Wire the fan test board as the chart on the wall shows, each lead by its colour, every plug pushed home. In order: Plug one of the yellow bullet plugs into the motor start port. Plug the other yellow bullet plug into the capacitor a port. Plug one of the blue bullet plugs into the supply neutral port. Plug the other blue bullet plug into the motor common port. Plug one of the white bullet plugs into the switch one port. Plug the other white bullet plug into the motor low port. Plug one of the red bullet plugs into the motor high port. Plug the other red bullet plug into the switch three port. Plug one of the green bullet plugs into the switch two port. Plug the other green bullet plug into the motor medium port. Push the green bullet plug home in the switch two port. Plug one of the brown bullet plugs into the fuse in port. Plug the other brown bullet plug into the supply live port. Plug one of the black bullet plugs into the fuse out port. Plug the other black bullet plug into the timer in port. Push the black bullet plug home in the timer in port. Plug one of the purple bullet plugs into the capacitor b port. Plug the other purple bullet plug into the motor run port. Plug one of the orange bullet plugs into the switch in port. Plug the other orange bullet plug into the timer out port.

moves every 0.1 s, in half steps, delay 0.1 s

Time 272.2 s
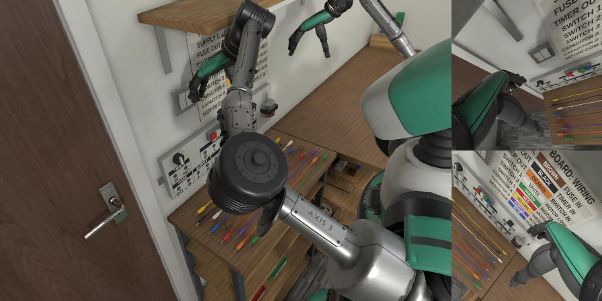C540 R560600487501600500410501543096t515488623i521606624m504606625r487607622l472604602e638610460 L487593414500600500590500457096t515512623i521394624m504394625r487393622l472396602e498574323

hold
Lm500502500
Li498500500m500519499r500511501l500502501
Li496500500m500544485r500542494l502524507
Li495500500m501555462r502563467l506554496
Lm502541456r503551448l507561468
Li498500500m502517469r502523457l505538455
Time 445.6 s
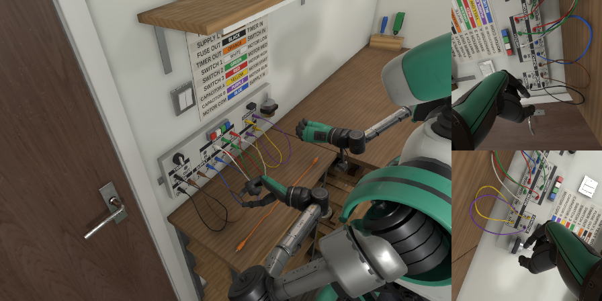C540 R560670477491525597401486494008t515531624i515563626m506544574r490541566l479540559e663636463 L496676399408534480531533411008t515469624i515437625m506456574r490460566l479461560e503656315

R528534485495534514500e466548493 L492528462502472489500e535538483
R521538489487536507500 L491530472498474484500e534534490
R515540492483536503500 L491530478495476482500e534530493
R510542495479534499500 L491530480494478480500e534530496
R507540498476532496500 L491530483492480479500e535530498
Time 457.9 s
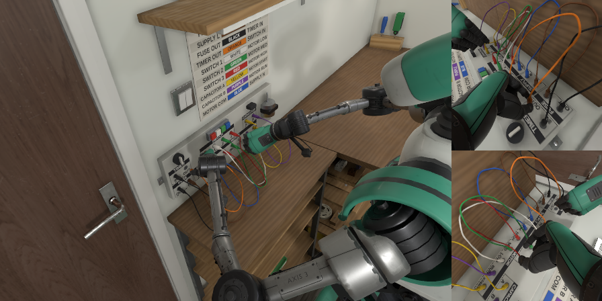C540 R508664455473551582417531453008t515531625i516564626m507543574r490540566l478540559e614637467 L459667428426554540438467429000t512464624i516441626m507455565r490458558l479459552e494642311

R500500500
L496502504500498500500
L489504512
L488504513500498500500
L488502510
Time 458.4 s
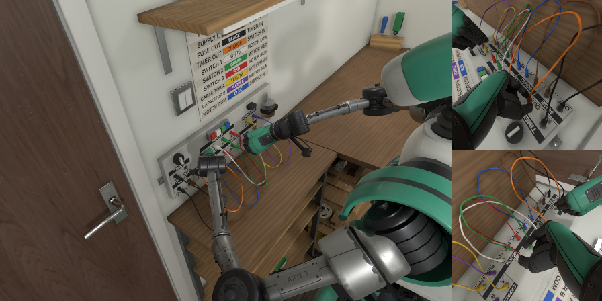C540 R508664455473551582417531453008t515531625i516564626m507543574r490540566l478540559e614637467 L458667429425554539439467428000t512464624i516441626m507455566r490458559l479459553e494643314

hold
L497498503
L500498500
hold
hold
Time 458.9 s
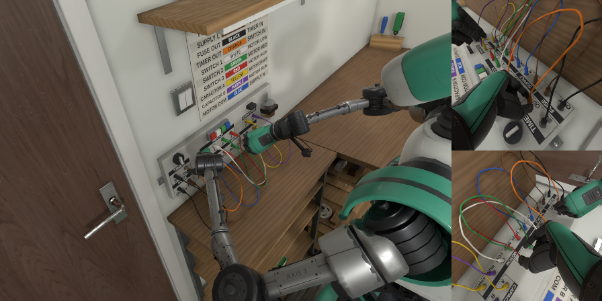C540 R508664455473551582417531453008t515531625i516564626m507543574r490540566l478540559e614637467 L456667430425554539439467428000t512464624i516441626m507455566r490458559l479459553e494643315

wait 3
Lt502492497i501509497m500501501l500500501
L499500501t502487495i502514495m500501500
L493500504496504502500t503482494i503518493m500500499r500499499l500500499
L487498507490508505500t503482494m500499498r500499498
L483498512487510505500t503480493i503519492m500499498l500499498
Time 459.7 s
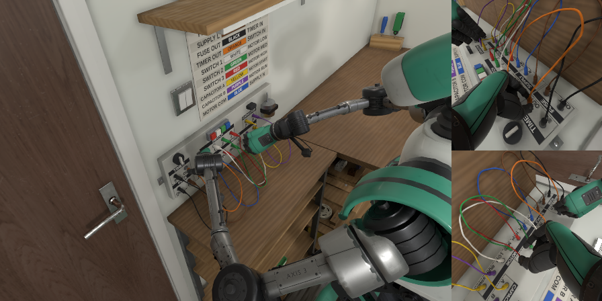C540 R508664455473551582417531453008t515531625i516564626m507543574r490540566l478540559e614637467 L456667430426554539438465430000t513463624i516442626m507456566r490458558l478459553e493642316

L481498515489508506500t503477491i504522490m500500498r500499498
L481500515492506506500t503474489i505526488m500500498
L478500515t503470486i506528486
L479500513t503467484i506531484l500500499
Lt503465482i507534481
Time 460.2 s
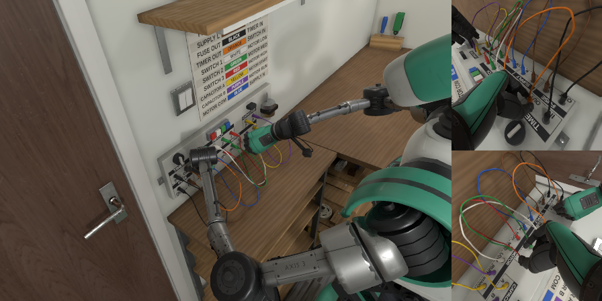C540 R509664455473551582417531453008t515531625i516564626m507543574r490540566l478540559e614637467 L453667432426555539435458436000t515463624i516443626m507455563r490457556l478458552e493641321

Lt505466482i507535480
hold
Rt500498500i499501500 Lt503474488i505528486
Rt500492500i499507500 L492500503t500491497i501510497
Rt500487500i499512500 L496498499t499500500i500499500
Rt500483500i500516500 L497498497500500500500t500501500i500499500
R500500500t500486500i500514500 L503498494t500502500i500499500
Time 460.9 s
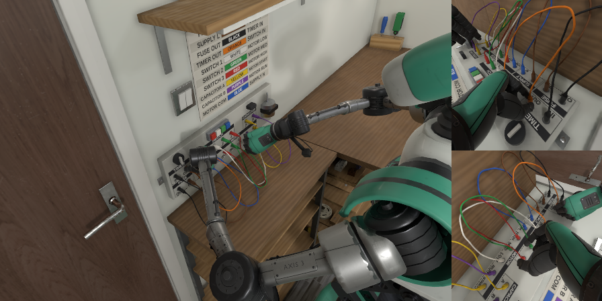C540 R508664455473551582417531453022t515521625i515572626m507543574r490540566l478540559e614637467 L453667432426554539435458436001t515463624i516440626m507455563r490457556l478458551e492640320

R508496494 L518496484t500503500i500499499
R515494490 L530490471t500506500i500496499m500500502r500501501l500501501
R522492485 L540478458t500511500i499490499m500500504r500500503
R526492481 L545468449t500515500i499485499m500501504r500501504l501502505e497480445
R530490476 L549464439t500517500i499484500m499501508r500503505l501501503
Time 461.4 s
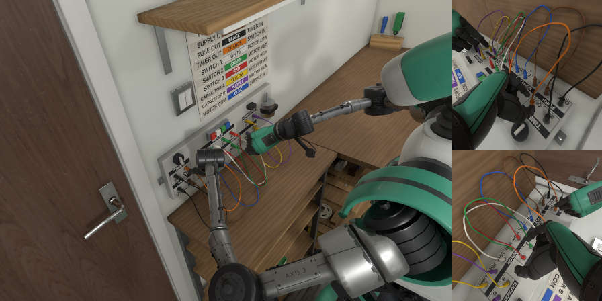C540 R512663453473551582417531453039t515510625i515584626m507543574r490540566l478540559e616637467 L460664425426554539435458436014t515472624i516432625m507455566r490457558l477459552e492640313

R533490476 L549464431t500516500i500486500r500502506l501501506
R533488476 L550480423m500500505
R532488478 L551496419i500496500m500500503r500499503l501501504
R528490482 L549504422r500500502l500500502
R524492484 L545508429m500500501
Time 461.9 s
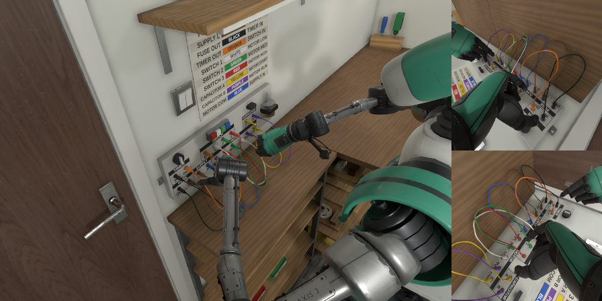C540 R520661447473551581417531453039t515510625i515584626m507543574r490540566l478540559e620637468 L473658406426554540436458436039t515490624i515416625m506456574r490459565l479461559e495632293

R518494487 L535506445499500499500
R511496491 L526504461
R506498497 L514502480
hold
hold
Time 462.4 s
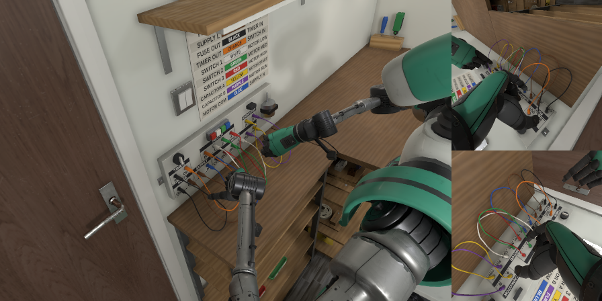C540 R524659445473551582417531453039t515510625i515584626m507543574r490540566l478540559e622637468 L480659395426554539436458436040t515491624i515416625m506456574r490460566l478461560e499623279

hold
hold
hold
hold
hold
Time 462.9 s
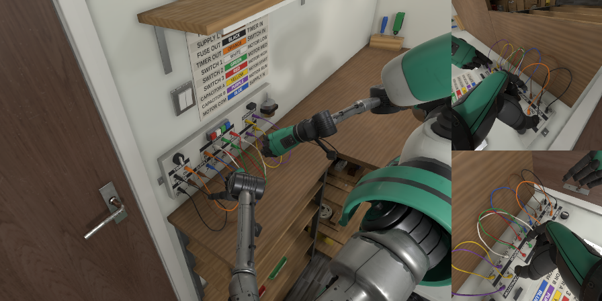C540 R524659445473551582417531453039t515510625i515584626m507543574r490540566l478540559e621637468 L480659395426554539435458436040t515491624i515416625m506456574r490460566l478461560e499623279

hold
hold
hold
hold
hold
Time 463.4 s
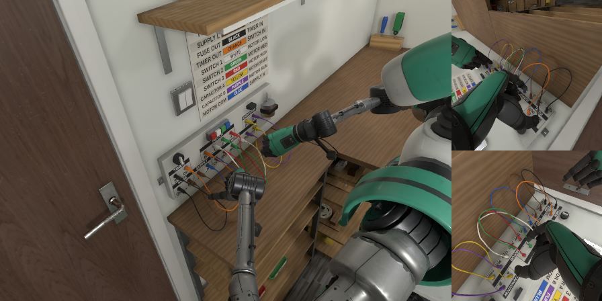C540 R524659445473551582417531453039t515510625i515584626m507543574r490540566l478540559e621637468 L480659395426554539436458436040t515491624i515416625m506456574r490460566l478461560e499623279

done
